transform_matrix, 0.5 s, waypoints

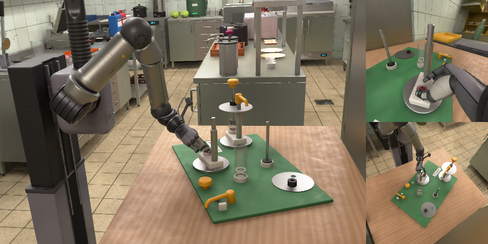R 452 -26 67, 66 23 -72, 34 -94 0, 14, tips 13 20 105, 13 55 105, 6 38 53, -8 36 47. Base. Camera 598 -1201 583, -17 93 -34, 98 17 -5
matrix: 0.676 0.338 0.655 0.452 0.246 -0.941 0.232 -0.026 0.695 0.004 -0.719 0.067; gripper: 0.014; thumb: 0.013 0.020 0.105; index: 0.013 0.055 0.105; middle: 0.006 0.038 0.053; ring: -0.008 0.036 0.047
base: 0.000 0.000 0.000

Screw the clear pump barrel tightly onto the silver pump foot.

matrix: 0.717 0.399 0.571 0.443 0.316 -0.917 0.244 -0.052 0.621 0.005 -0.784 0.108; gripper: 0.019; thumb: 0.013 0.018 0.105; index: 0.013 0.062 0.105; middle: 0.006 0.036 0.061; ring: -0.008 0.034 0.054
